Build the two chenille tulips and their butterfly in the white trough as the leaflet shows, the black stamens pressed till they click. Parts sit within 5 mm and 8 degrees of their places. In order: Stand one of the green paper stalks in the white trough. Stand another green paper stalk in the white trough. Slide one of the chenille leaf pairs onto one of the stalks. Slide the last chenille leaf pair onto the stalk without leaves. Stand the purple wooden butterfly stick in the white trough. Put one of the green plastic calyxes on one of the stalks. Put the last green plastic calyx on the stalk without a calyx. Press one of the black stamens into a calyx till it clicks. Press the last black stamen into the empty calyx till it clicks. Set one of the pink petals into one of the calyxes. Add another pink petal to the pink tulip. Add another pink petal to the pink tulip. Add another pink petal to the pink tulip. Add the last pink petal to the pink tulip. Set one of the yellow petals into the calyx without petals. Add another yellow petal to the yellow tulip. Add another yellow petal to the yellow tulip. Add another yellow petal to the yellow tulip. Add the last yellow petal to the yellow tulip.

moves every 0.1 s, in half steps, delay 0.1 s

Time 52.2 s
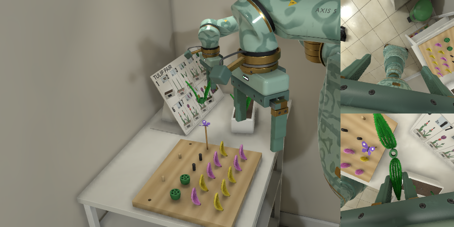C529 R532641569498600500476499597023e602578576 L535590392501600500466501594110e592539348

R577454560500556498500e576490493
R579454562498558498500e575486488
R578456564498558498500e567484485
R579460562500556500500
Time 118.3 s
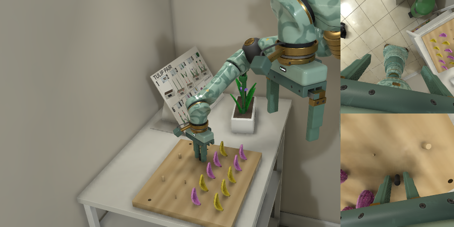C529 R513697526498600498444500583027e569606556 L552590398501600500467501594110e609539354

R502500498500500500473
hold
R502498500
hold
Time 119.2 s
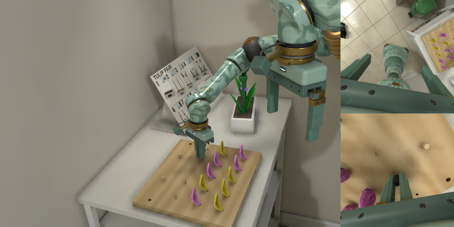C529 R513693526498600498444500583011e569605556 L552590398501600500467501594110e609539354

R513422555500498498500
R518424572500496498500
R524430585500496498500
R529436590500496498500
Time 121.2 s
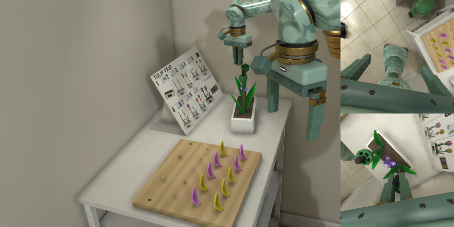C529 R566637611501600500431500572011e628570580 L552590398501600500467501594110e609539354

R531504523502498500500
R514506511
R507502505
hold
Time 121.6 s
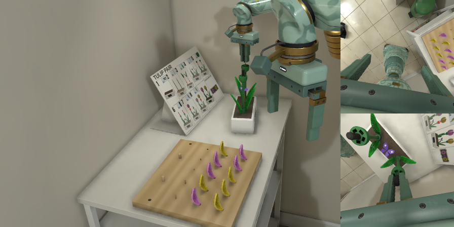C529 R572637615501600501430500571011e632569580 L552590398501600500467501594110e609539354

R502500500
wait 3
R500500500
R498504502
R498506502
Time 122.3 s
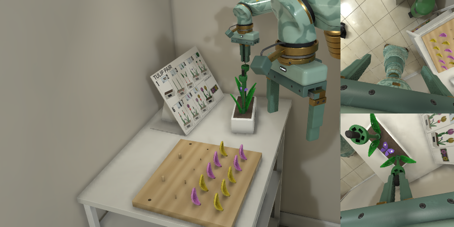C529 R572637616501600501430500571011e632569580 L552590398501600500467501594110e609539354

R502506502
R504504503
R504504501
R504504501
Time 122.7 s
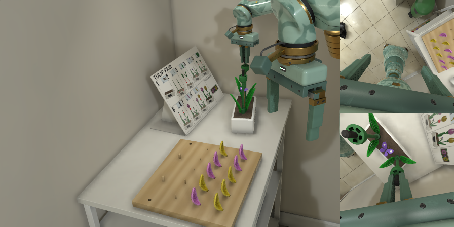C529 R572639616501600501430500571011e632570580 L552590398501600499467501594110e609539354

R504506503500500498500
R502506502
R500506500
R498504498
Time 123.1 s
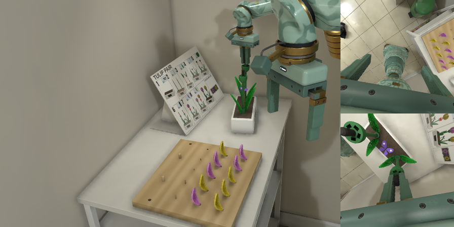C529 R572640617502600501430500571011e632570580 L552590398501600500467501594110e609539354

hold
hold
hold
R500504500
R500506500
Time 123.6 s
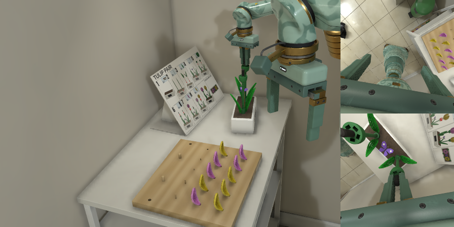C529 R572641616502600501430500571011e631570580 L552590398501600500467501594110e609539354

R502508498
R502512500
R500516500
R500518502e500514502
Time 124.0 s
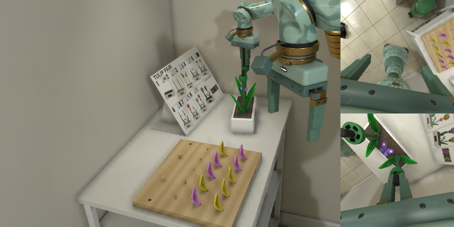C529 R572641616501600501430500571011e631570580 L552590398501600500467501594110e609539354

R500520502
R500524502
hold
hold
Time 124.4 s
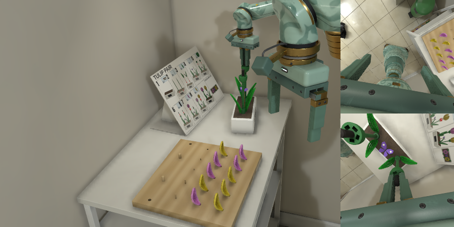C529 R572642616501600502430499571011e632572580 L553590397501600500467500594110e609539354

R502514502
R502508502
R500502502498500500500
R500498500
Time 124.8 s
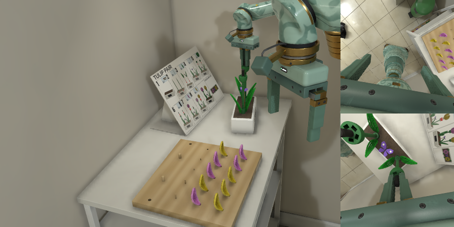C529 R572642616501600501430500571011e632571580 L552590398501600500467501594110e609539354

hold
hold
hold
hold
R500498500500500500516
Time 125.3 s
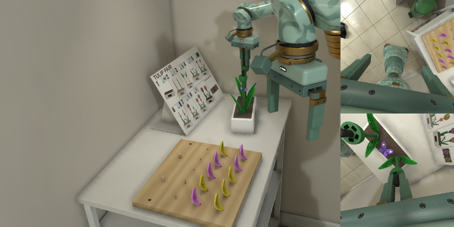C529 R572642616501600501430500571011e632571580 L552590398501600499467501594110e609539354

hold
hold
hold
hold
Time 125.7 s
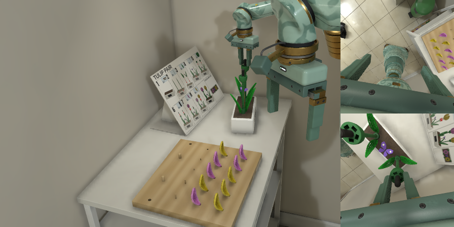C529 R572642616501600501430500571027e632571580 L552590398501600499467501594110e609539354

hold
hold
hold
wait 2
R501478496
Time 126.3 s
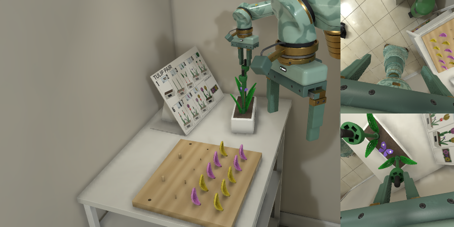C529 R572642616501600501430500571027e632571580 L552590398501600500467501594110e609539354

R498456489
R486444465500498500500
R472444438502496502500
R463460419502494502500e507488497
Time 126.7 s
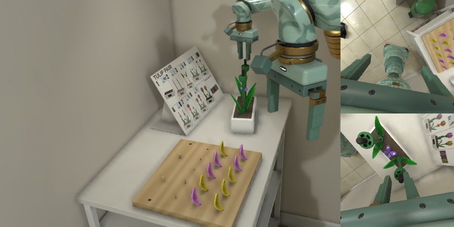C529 R570632611501600501429500571027e633567579 L552590398501600499467501594110e609539354

R459478408502494502500
R457490406502494502500
R455500403502494502500
R456506401502494502500e473514506
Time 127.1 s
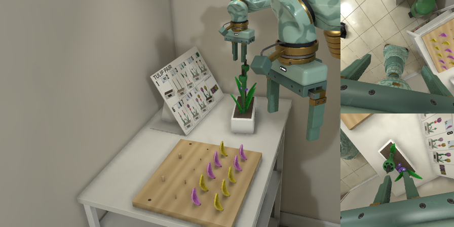C529 R561628591499600504426497567027e632565579 L552590398501600499467501594110e609539354

R456510401499494504500e464520506
R455514403499494504500e456522507
R455518403502494502500e446520505
R455518403501494504500e439522502
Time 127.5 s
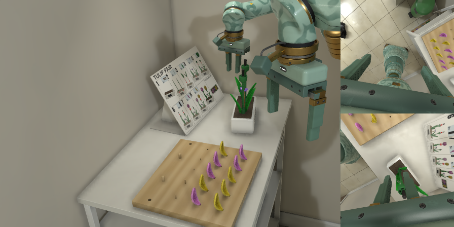C529 R551631569497600504423495564027e625569580 L552590398501600499467501594110e609539354

R455522403501492504500e433532501
R457522406502492502500
R457524406502494502500
R457528404501494504500
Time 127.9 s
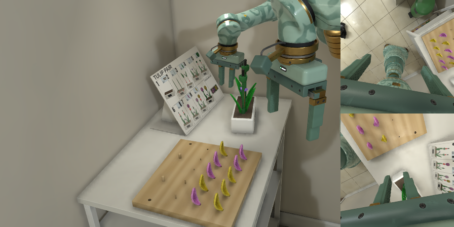C529 R541636548495600506420492559027e609575580 L552590398501600499467501594110e609538354

R457528406501494504500
R457528406499494504500
R459530406499494504500
R459532406501494504500
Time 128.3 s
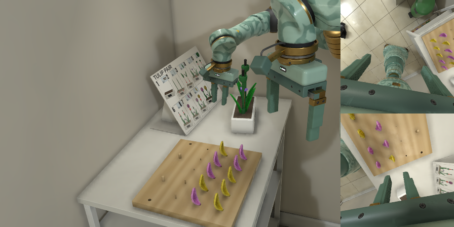C529 R532642527492599506417490556027e590584575 L552590398501600499467501594110e609539354

R459534406502494502500
R461536408501492504500
R460538410501492504500
R460540410501494504500
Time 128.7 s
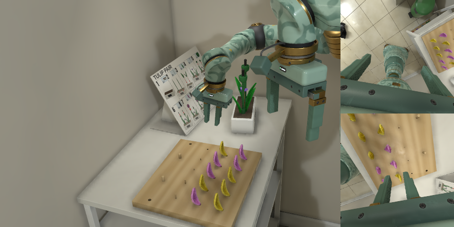C529 R523650507490599507415488551027e573595563 L552590398501600499467501594110e609539354

R460540410501494504500
R460544410501494504500
R462548412501494504500
R464552415501494504500e461522420
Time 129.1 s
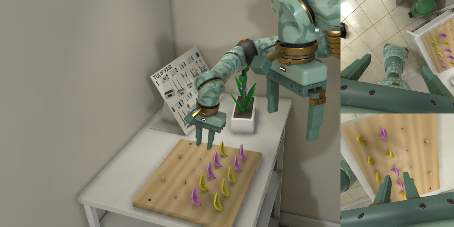C529 R514660487488599508413485547027e560603546 L552590398501600499467501594110e609539354

R465554421501494504500e464512423
R467558430499494504500e474514427
R473560443499496504500e482516436
R483548467499498504500e491510458
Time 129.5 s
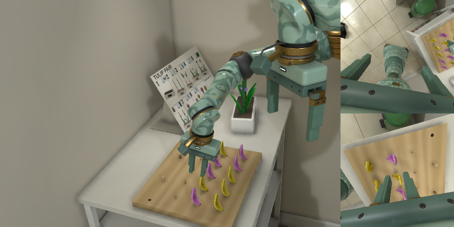C529 R507673470486599508412484544027e552607528 L552590398501600499467501594110e609539354

R490534486e497510479
R496518497500498502500
hold
hold
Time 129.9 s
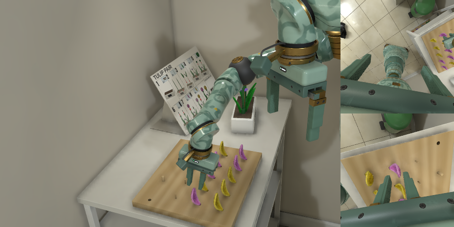C529 R505679467484598508411482543027e551610521 L552590398501600499467501594110e609539354

hold
R497514504498502502500
R495530505
R495538507498502502500
R495540505500502502500
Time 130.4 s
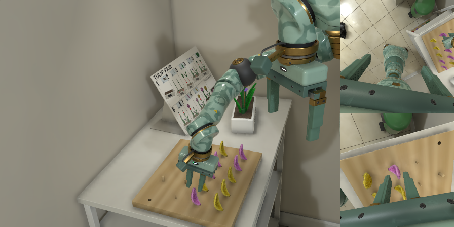C529 R504682467484598507412482544027e552611521 L552590398501600500467501594110e609539354

R497530504500502502500
R498520502
R498508502
hold
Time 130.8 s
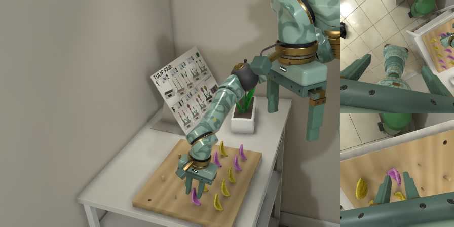C529 R503689468483598507413482545027e553615520 L552590398501600500467501594110e609539354

hold
R502500500500500500481
hold
hold
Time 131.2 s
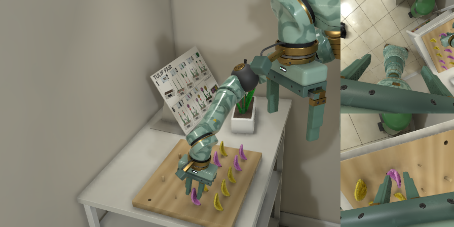C529 R503690468483598507413481545012e553615520 L552590398501600500467501594110e609539354

hold
R500498500500500500497
hold
hold
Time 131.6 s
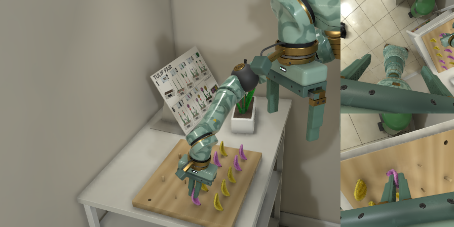C529 R503690468483598507413482545007e553615520 L552590398501600500467501594110e609539354

R502500500
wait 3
R500476500
R502450502500502500500
R510424516500514500500
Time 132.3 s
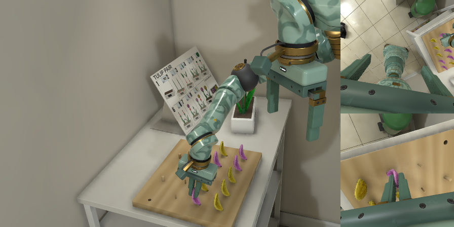C529 R503688468483598507413482545007e553614520 L552590398501600500467501594110e609539354

R519410534500528500500
R529412556500546500500
R541426572500562500500
R547436581502572500500
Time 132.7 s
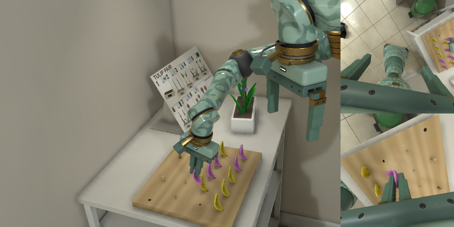C529 R507670475484598510424481562007e552605530 L552590398501600500467501594110e609539354

R550440588502576498500
R552446590500578498500
R556450591502580498500
R555454593502580498500
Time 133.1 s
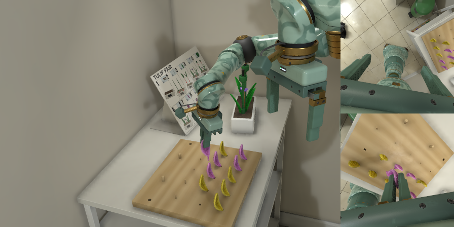C529 R517657494492598517468481593007e559599546 L552590398501600500467501594110e609539354

R555454593502580498500
R558458591502582498500
R558460591500584498500
R555460593500584498500
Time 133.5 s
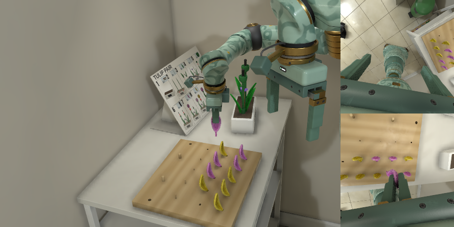C529 R529647514503598519526481594007e570593561 L552590398501600500467501594110e609539354

R555462593501582496500
R557464593501584496500
R557464593503584496500
R555464593502584498500
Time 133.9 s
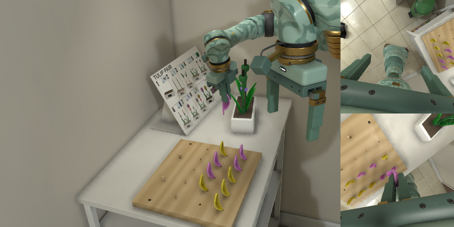C529 R541639534515598513577480561007e588585573 L552590398501600500467501594110e609539354

R555468593500586498500
R555470593500584498500
R556470591500584498500e591474513
R554472590500584498500e588488509
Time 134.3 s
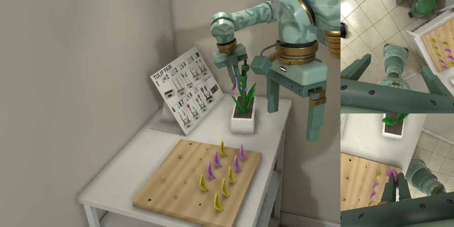C529 R553632554521598501598479503007e608576580 L552590398501600500467501594110e609539354

R552476590500584498500e581492503
R550484588500580498500e571494500
R546490579500572498500e559500498
R531498556500552498500
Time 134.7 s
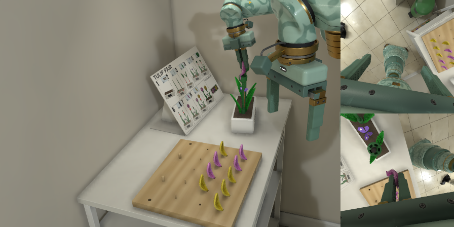C529 R565627573518598488580478444007e626574581 L552590398501600500467501594110e609539354

R519506532500530498500
R508506515500514500500
R505504509500506500500
hold
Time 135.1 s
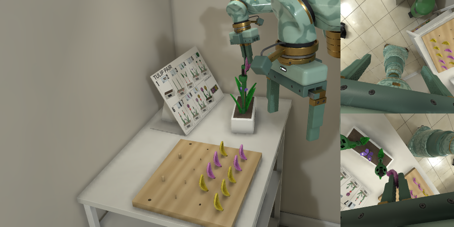C529 R569627582514597482561477424007e632575581 L552590398501600500467501594110e609539354

R500500500502500500500
hold
hold
hold
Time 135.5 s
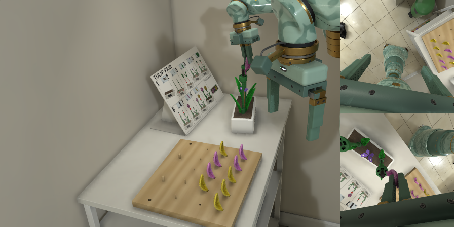C529 R570628582514598483560478423007e633575581 L552590398501600500467501594110e609539354

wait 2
R502500500
R503504505500502500500
R501506504
R500508502
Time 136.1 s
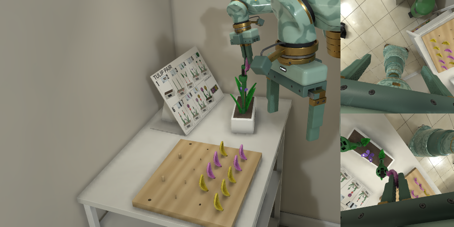C529 R570628583514598483560478423007e633575581 L552590398501600500467501594110e609539354

R498508500
R498508498
R498508498502500500500
R500506500
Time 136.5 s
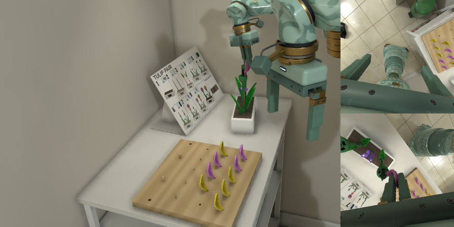C529 R569630583514598483560478423007e632576581 L552590398501600500467501594110e609539354

R502506500
R502508500
R502508500
R500508500
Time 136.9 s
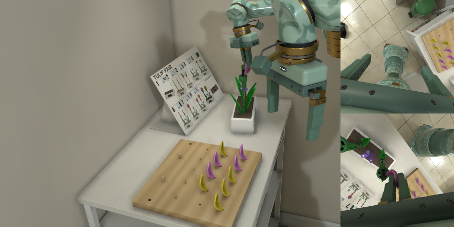C529 R569632583514598484560479423007e633576581 L552590398501600500467501594110e609539354

R500508500
R502508500
R502506500
hold
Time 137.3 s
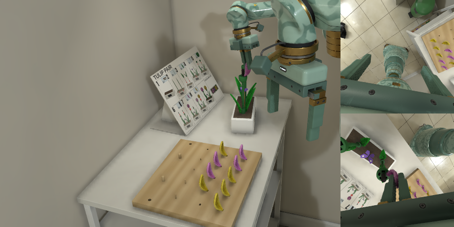C529 R569634583514598483560479423007e633577581 L552590398501600500467501594110e609539354

hold
hold
R500500498500500500515
hold
hold
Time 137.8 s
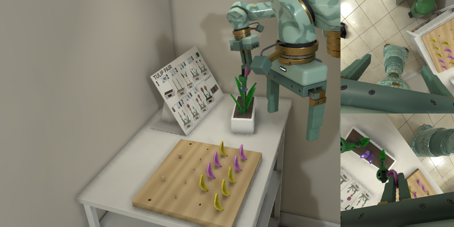C529 R569634583514598483560479423012e633577581 L552590398501600500467501594110e609539354

hold
hold
hold
R497478504
R495456505
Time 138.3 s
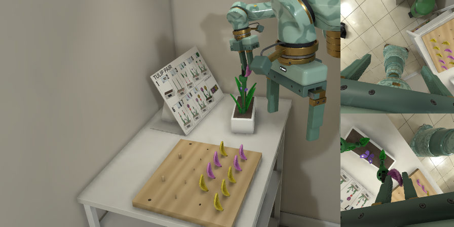C529 R569634583514598483560478423022e632577581 L552590398501600499467501594110e609539354

R492444501500500502500
R487442492e492486499
R477466466504494503500e484500501
R464494439507490505500e475514504
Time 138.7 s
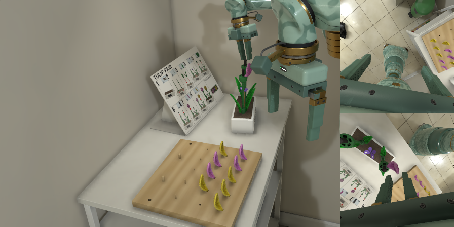C529 R567622582512598484560480423022e631573581 L552590398501600499467501594110e609539354

R456518424509488506500
R453532417509486508503
R453540417507486507500
R455544417507488507500
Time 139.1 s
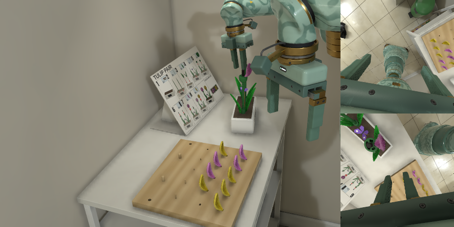C529 R557627565509599492569488428025e624577581 L552590398501600499467501594110e609539354

R457548420507488509500
R455550419507488509500
R454550421507488509500
R454552421507486509500
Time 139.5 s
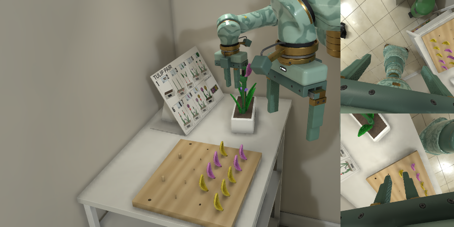C529 R547638547504600498575495434025e611581581 L552590398501600499467501594110e609539354

R456554422507486509500
R456554424507488509500
R458556424505488509500
R456558422504488511500
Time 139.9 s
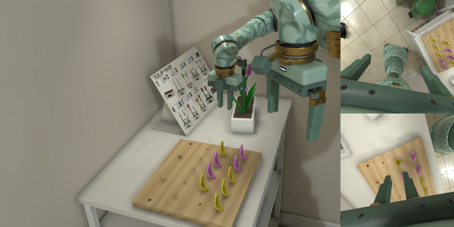C529 R538650530498600503581503442025e594584576 L552590398501600499467501594110e609539354

R456560424504488511500
R458560426504488511500
R460562426505488509500e428526445
R460562426505490509500
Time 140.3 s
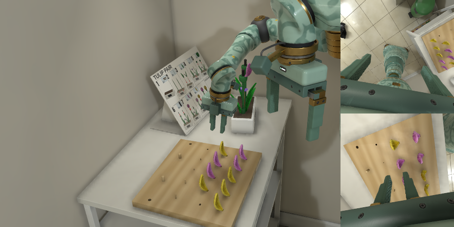C529 R528663513491599506586511450025e578590567 L552590398501600499467501594110e609539354

R463560433504490511500
R469560444503490509500
R480548464501494506500
R489534482501498504500
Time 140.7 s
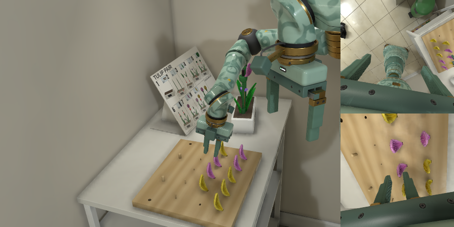C529 R521676500485599508588517456025e565597554 L552590398501600499467501594110e609539354

R495518493
hold
hold
hold
R500514502498498500500
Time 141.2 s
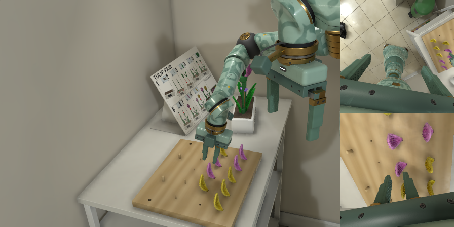C529 R520679498484598508588518457025e563599551 L552590398501600499467501594110e609539354

R498530502
R497538504498498502500
R497538504
R497530504
